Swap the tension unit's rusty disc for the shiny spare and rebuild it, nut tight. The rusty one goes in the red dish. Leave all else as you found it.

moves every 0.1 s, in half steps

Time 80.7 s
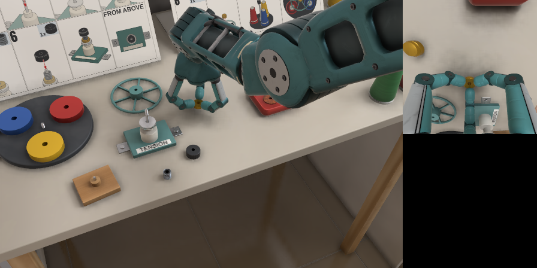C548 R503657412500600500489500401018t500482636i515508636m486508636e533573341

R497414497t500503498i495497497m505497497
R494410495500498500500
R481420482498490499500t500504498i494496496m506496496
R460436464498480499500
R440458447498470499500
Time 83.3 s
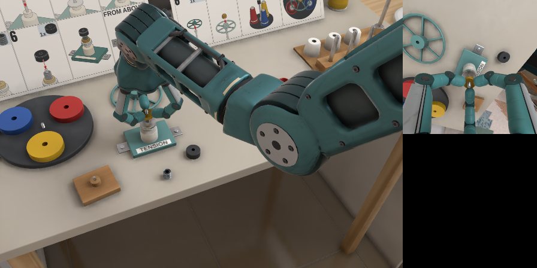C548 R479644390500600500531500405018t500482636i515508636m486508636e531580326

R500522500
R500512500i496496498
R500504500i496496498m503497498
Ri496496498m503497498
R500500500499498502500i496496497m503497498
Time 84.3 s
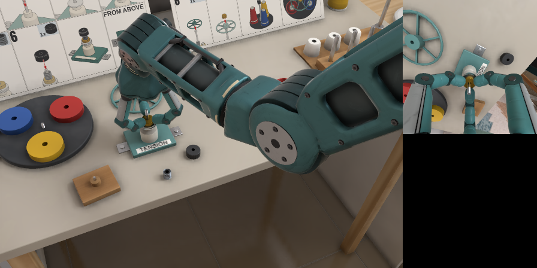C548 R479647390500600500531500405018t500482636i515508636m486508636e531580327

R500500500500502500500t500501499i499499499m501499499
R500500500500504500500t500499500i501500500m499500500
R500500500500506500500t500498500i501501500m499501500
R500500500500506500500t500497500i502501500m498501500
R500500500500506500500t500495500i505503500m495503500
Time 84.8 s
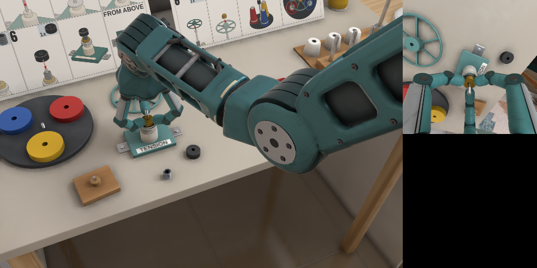C548 R479647390500600500527500404021t500480636i516509636m484509636e530580327

R500496500t500495500i506504500m494503500
R500478500
R501456498
R505436488500504500500t500500501
R512430473500512500500t500500501
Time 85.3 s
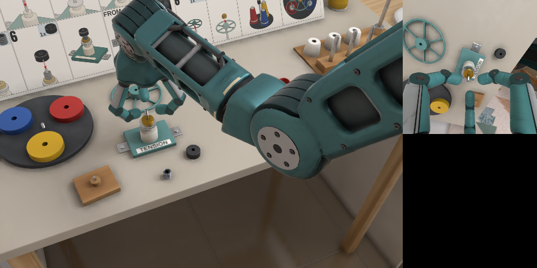C548 R479637388500600501524501403033t500475636i521512636m479512636e531581325

R525454442498528499500
R537486416498544499500
R540520406498550499500
R535544415498546499500
R523572444498528499500
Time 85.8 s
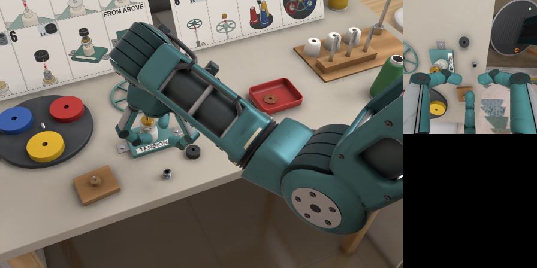C548 R487637370500600500492500400033t500475637i522512636m479512636e538587313

R512590473498512499500
R504580493
R500556500
R500528500500498500500
R501510498
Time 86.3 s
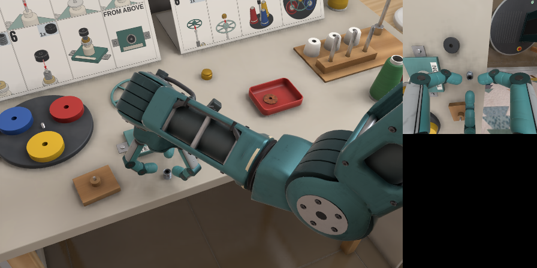C548 R489654367500600500487500401033t500475637i522512636m479512636e540588311

hold
hold
R499512502502500501500
R497524503
R499526502
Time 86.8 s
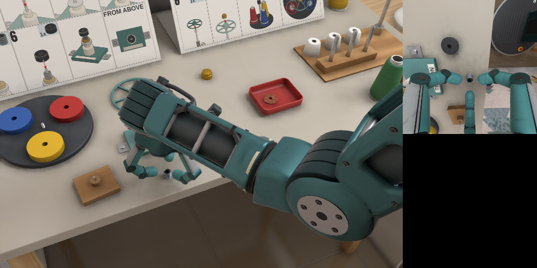C548 R489656367500600500487500401033t500475637i522512636m479512636e540588311

R500522500
R500520500
R500518500
hold
hold
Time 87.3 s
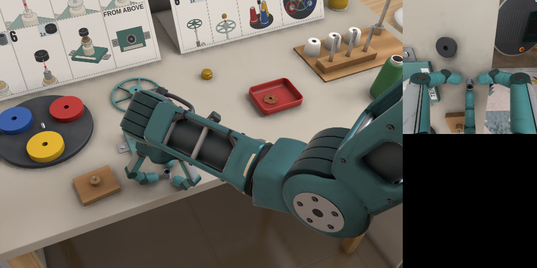C548 R489661367500600500487500401033t500475637i522512636m479512636e539587312

R500500500
hold
Rt500503500i498499500m502499500
Rt500505500i496497500m504498500
Rt500505500
Rt500504500i496497500m504498500
Rt500504500i496497500m504498500
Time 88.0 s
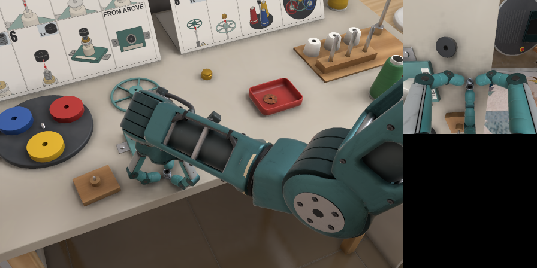C548 R489661367500600500487500401023t500481637i518510637m483510636e539587312

Ri496497500m504498500
Rt500504500i496497500m504498500
Rt500504500i496497500m504498500
Rt500504500i496497500m504498500
Rt500502500i495497500m504498500
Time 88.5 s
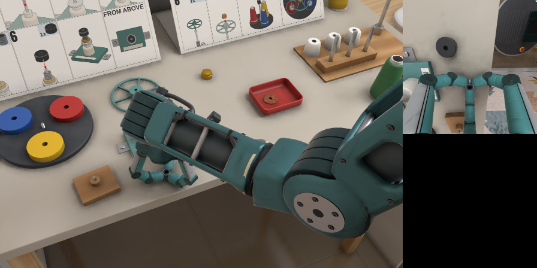C548 R489661367500600500487500401012t500486637i512507637m487507637e539587312

Rt500501498i498499498m502499498
Rt500503497i495497496m504497496
R500498500t500505495i493496493m507496494
R500478500t500504497i494496495
R500454500m506497496
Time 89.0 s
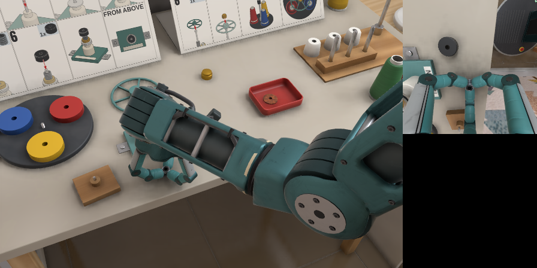C548 R489658367500600500487500401010t500486635i511506636m488507636e539587312

R500432500
R502416501
R498408506500496500500
R493412518500490500500
R480428546498476499500
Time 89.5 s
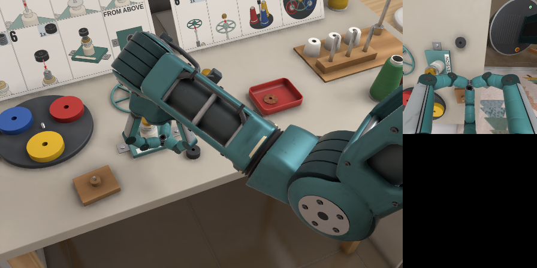C548 R488637369499600501492501400010t500486635i511506636m488507636e540588311

R468450572498460499500
R461476587498450499500
R461494590500450500500
R472512568502464501500
R482524540502478501500
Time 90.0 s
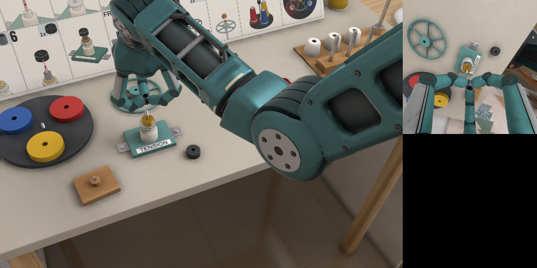C548 R480633388500600500527500404010t500486635i511506636m488507636e531581325

R493528515502490501500
R499522504
R501514498
hold
hold
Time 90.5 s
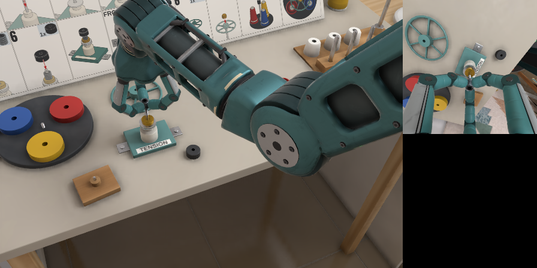C548 R479638390500600500531500405010t500486635i511506636m488507636e531580326

hold
R502504501
R503508503
R503512503
R502512501
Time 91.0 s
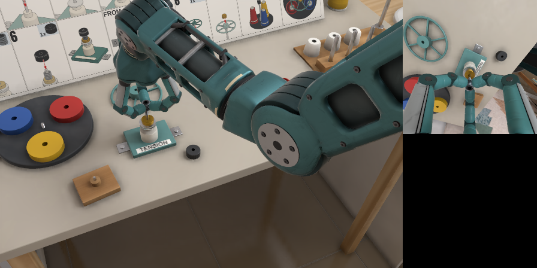C548 R479639390500600500531500405010t500486635i511506636m488507636e531580326

R500508500
hold
hold
R500498500
R500492500
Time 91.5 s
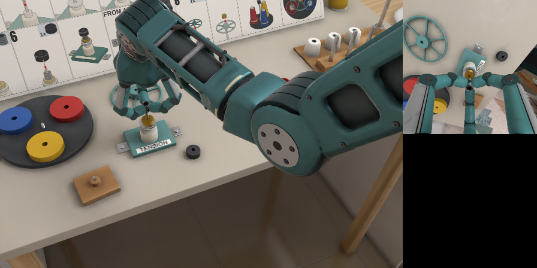C548 R479640390500600500531500405010t500486635i511506636m488507636e531581326

R500486500
R500486500t500503499m506496496
hold
hold
hold
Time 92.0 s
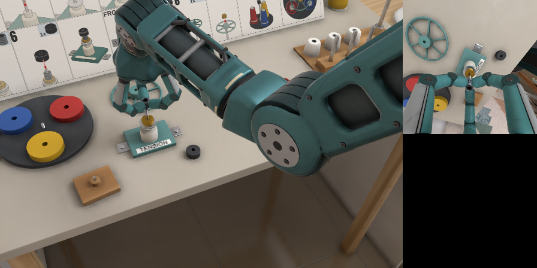C548 R479638390500600500531500405010t500486636i511506636m488507636e531581326

R500504500
R498508499
R498512499498498499500
R500514500m506495496
R500510500500500500500m506495496
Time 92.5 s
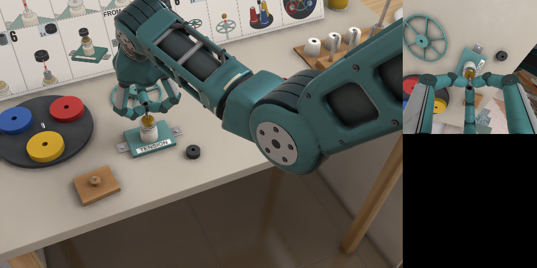C548 R479640390500600500532500405010t500486636i511506636m488507636e531580326

Rm506495495
R500500500t500504498m505495495
Rm505495495
Rm505495495
R500506500m505495496
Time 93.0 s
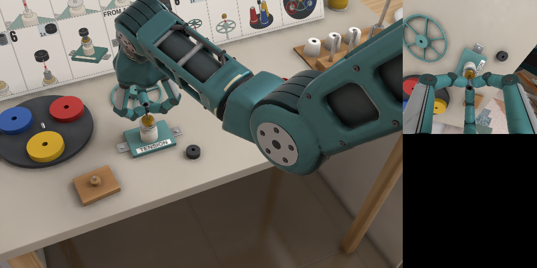C548 R479640390500600500531500405010t500486636i511506636m488507635e531580326

R500514500m505495496
R500522500m505495496
R500522500m505495496
R500518500m505495496
R500512500m505495496
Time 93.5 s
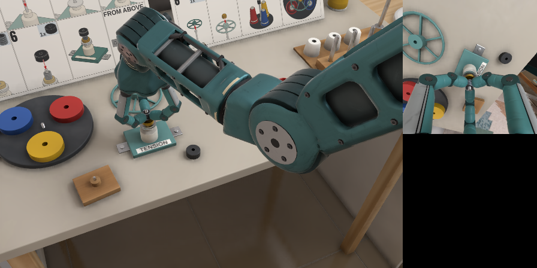C548 R479645390500600500531500405010t500486636i511506636m488507635e531580327

Rm505495496
Rm505495496
Rm505495496
Rm505495496
Rt500503498i496497497m504496496
R500500500500502500500t500501499i499499499m501499499
R500500500500504500500t500499500i501500500m499500500
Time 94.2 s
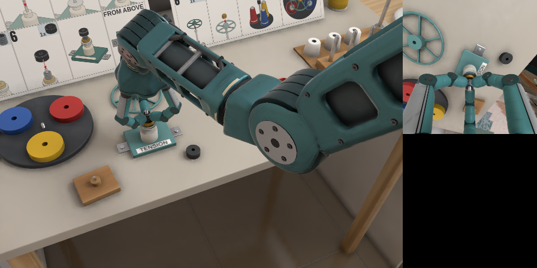C548 R479646390500600500531500405011t500486636i512507636m488507636e531580327

R500500500500506500500t500498500i501501500m499501500
R500500500500506500500t500498500i502501500m498501500
R500500500500506500500t500497500m498501500
R500496500t500495500i505503500m495503500
R500480500t500490500i509505500m491505500
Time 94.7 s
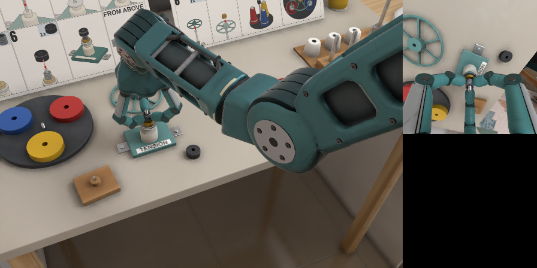C548 R479645390500600500527500404020t500481636i515509636m484509636e530580327

R501460498
R514442493500502500500
R530438486500508500500i503502500m498501501
R559458476500518500500
R585488467498528499500
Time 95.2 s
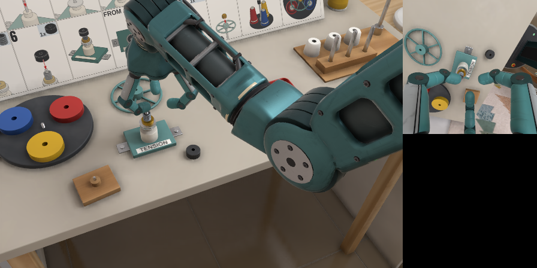C548 R487633386499600500518501402036t500473636i523513636m477513636e535583323

R590524464498530499500
R577550468498526499500
R548574480
R521586491
R504574498
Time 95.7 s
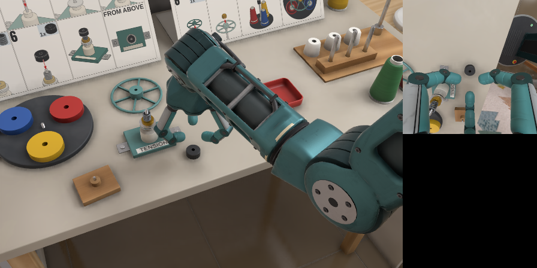C548 R501649381500600499504499400036t500473636i523513636m477513637e545588314

R500552500
R500526500
hold
R501500498
hold
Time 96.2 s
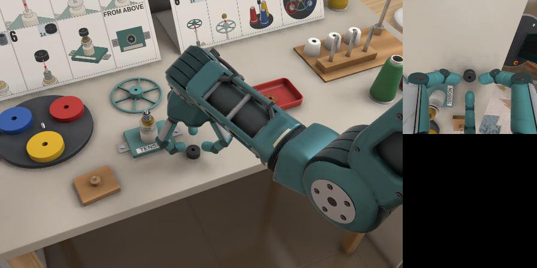C548 R501654381500600500504500400036t500473636i523513636m477513637e545588314

R500502500
R499512502
R500524500
R500526500
R500524500
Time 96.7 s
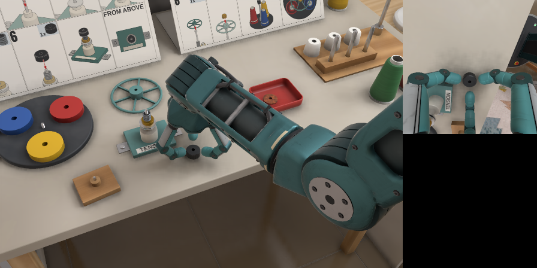C548 R501658381500600499504499400036t500473636i523513636m477513637e545588315

R500520500502500501500
R500518500
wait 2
R500500500
hold
Rt500504500i498499500m503499500
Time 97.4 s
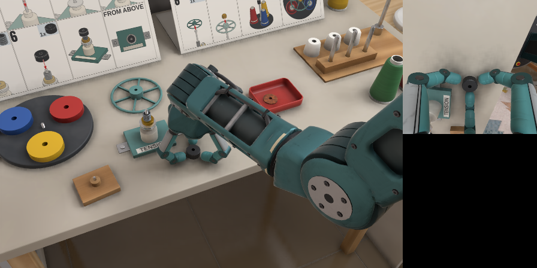C548 R501661381500600500504500400036t500473636i523513636m477513637e544588315

Rt500506500i496498500m504497500
hold
Rt500504500i496498500m505497500
Rt500503500i496498500m504497500
Ri496498500m505497500
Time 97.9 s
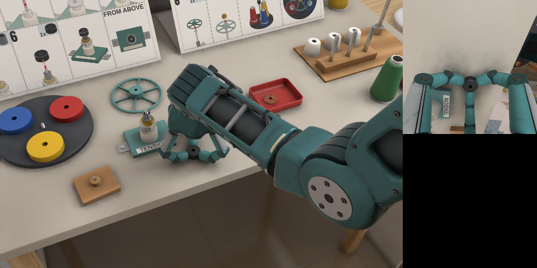C548 R501661381500600500504500400024t500480637i518511637m483510637e544588315

Rt500499499i499499499m502499498
Rt500502498i496497497m505497496
Rt500504496i492496494m508495493
Rt500505497
R500496500
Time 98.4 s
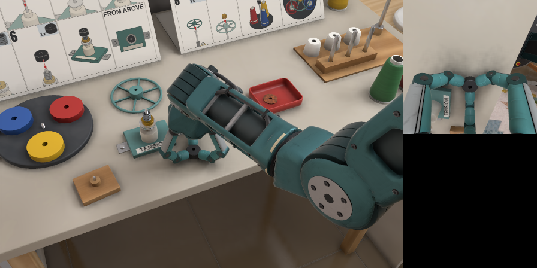C548 R501661381500600500504500400023t500480635i517510635m484509635e544588315

R500478500t500502499i496497498m505497498
R500456500
R500434500
R498418499m505497497
R493410502500498500500
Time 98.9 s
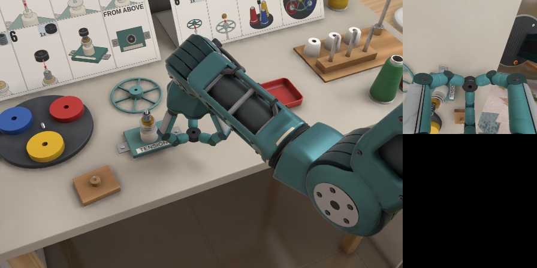C548 R501646381499600501504501400023t500480635i517510636m483510636e546589313

R484412507498494499500t500503498i494496496m506496495
R459428518498484499500t500504498i493496496m507495495
R432448529498474499500i493495496m507495495
R414474535500470500500t500502499i496497498m504497498
R412492536500470500500i496497498m504497498
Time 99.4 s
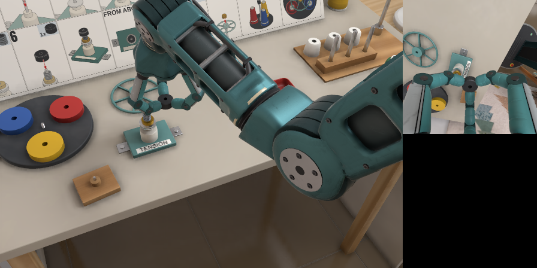C548 R486632387500600500522500403023t500480635i517510636m484509636e537584321

R434512526500476500500i495496497m505496497
R460524516500486500500t500503498i494496496m506496496
R485528506502494501500t500504498i494495496m507495496
R499522502i493495495m507495495
R503512500i495496496m506496496
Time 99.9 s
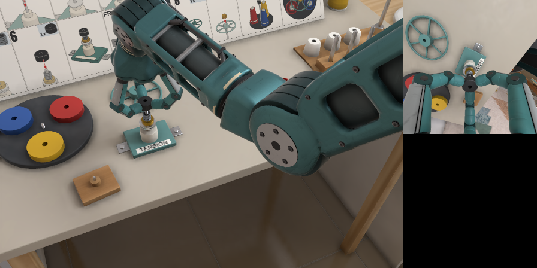C548 R479638390500600500532500405022t500480635i517510635m484509636e531580326

Rt500502499i496496497m504496497
Ri496496497m504496497
Ri496496497m504496497
Ri496496498m504496497
R500504500i496496498m504496497
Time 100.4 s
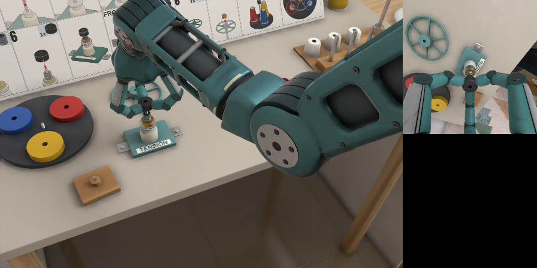C548 R479638390500600501532501405023t500480635i517510635m484509636e531581326

R500510500i496496498m504496497
R500512500i496496497m504496497
R499512502i496496497m504496497
R500512500i496496497m504496497
R500510500i496496497m504496497
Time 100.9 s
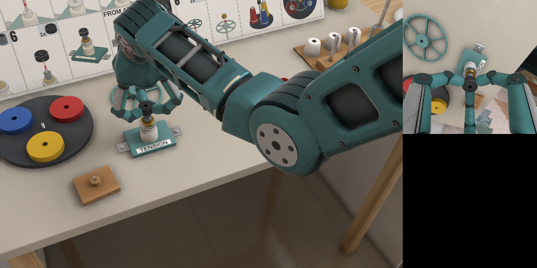C548 R479641390500600501531500405023t500480635i517510635m484509636e531580326

R500508500i496496497m504496497
R500502500500506500500i496496497m504496497
R500502500499534502500i496495497m504496497
R500502500497566500500i496496497m504496497
R500502500498584499500i496496498m504496498
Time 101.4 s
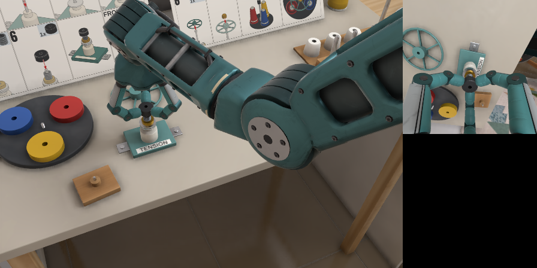C548 R479641390499600500509500400023t500480635i517510635m484509636e528579327

R500502500501590498500t500503499i496495497m505495497
R500502500501590498500t500504498i495495496m506495496
R500502500500582500500i494494496m506494496
R500500500500552500500i494494496m506494496
Ri494494496m506494496
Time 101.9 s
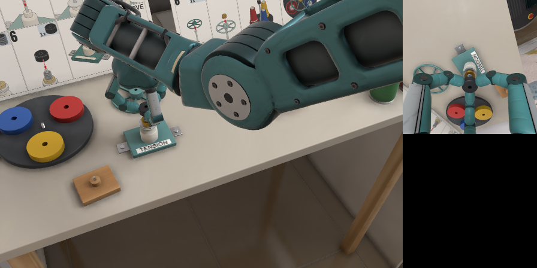C548 R479641390500600500442500419023t500480635i517510635m484509635e518570333

R500500500500504500500i495495497m505495497
Rt500502499i497496498m504496498
Ri497496498m504496498
Ri498497498m503497498
R500502500498498499500t500501499i499499499m501499499
R500502500500496500500t500499500i501500500m499500500
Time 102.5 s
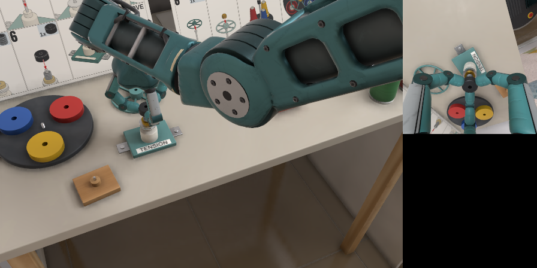C548 R479641390500600500442500419023t500480635i518510635m483510636e517569333

R500502500500494500500
R498500499500494500500t500498500i501501500m498501500
R500500500500494500500t500497500i502501500m498501500
R500502500497490500500t500496500i504502500m496502500
R500502500491466498500i503502500
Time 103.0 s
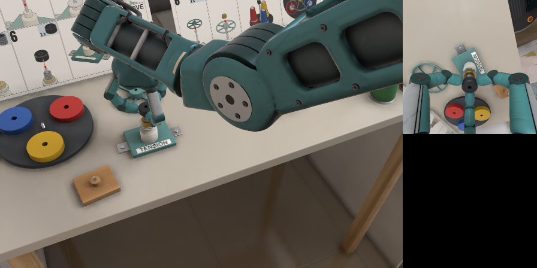C548 R479641390500600500446500416028t500477635i519511635m481511636e518570333

R499498502486440498500t500498501i502501501
R502498501480426499500m498501500
R502498501477424502500t500499501i501500501
R502500501476422506500
R500500503479428509500
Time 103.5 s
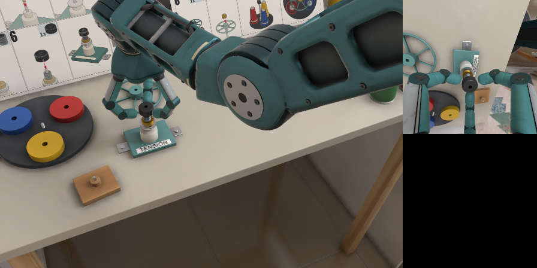C548 R479641389505598483505483402035t500474636i522513636m478513636e522572335

R500500503486454507500
R500500500495482503500
hold
hold
Rt500503500i498499500m502499500
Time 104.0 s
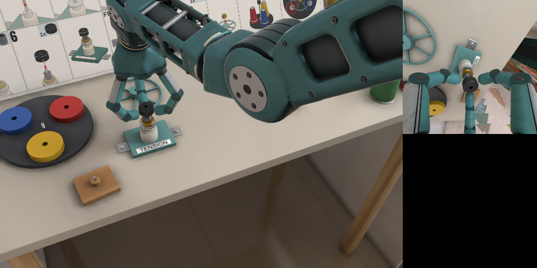C548 R479641389506597478526478406035t500474636i522513636m478513636e524572337

Rt500505500i496498500m504498500
Rt500505500
Rt500504500i496498500m504498500
Rt500503500i496498500m504498500
R500500500t500498500i501500500m504498500
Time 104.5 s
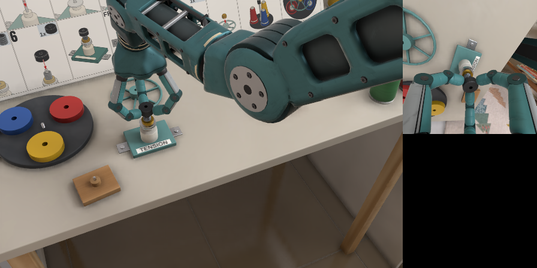C548 R479641389506597479526478406026t500479637i519511637m482511636e524572337

Rt500500499i498499499m502499499
Rt500504497i493496495m506496496
Rt500507496i490494494m508495494
Rt500505497i492495495m507496495
R500500500500508500500i492495495m508496495
R500498500500550500500t500504498
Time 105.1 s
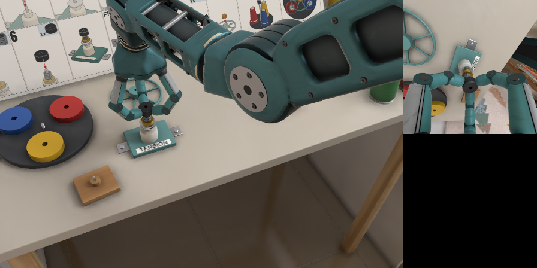C548 R479642389505597478524478406023t500480635i518510636m483510635e524572337

R500498500498596499500
R500500500500620500500t500505497i491495495
R500500500500626500500t500506497i490495494m509495494
R500498500500626500500t500507496i489494493m510494493
R500498500500626500500i489494492m511494492
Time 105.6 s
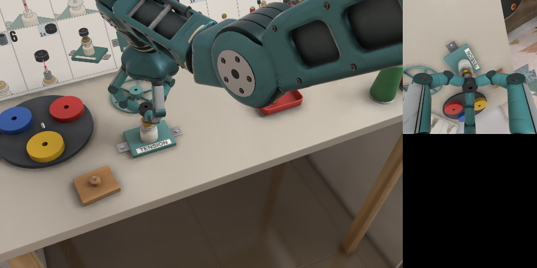C548 R478642389484597483435477428023t500480635i517510636m483510635e520567339

R498498499500626500500
R498498499500624500500i489494493
R498498499498626499500
R498498499499626502500
R498498499499626502500
